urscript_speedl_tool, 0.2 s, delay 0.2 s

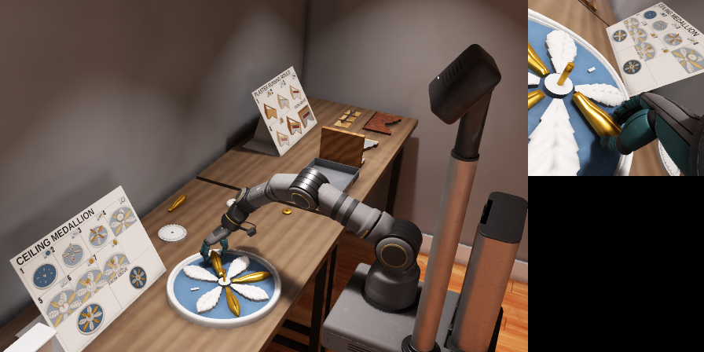R -111 1108 1471, 0 100 1, -95 0 -31, 25, tips 13 20 104, 18 58 105, 3 57 105. Base. Camera 1146, 2 48 88, 100 -4 0

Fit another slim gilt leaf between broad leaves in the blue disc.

speedl(in_tool([0.000, -0.001, 0.016, 0.00, 0.00, 0.00]), a=5)
rq_move(224)
set_thumb([0.000, 0.000, 0.000])
set_index([0.000, 0.000, 0.000])
set_middle([0.000, 0.000, 0.000])
set_base([0.000, 0.000, 0.00])
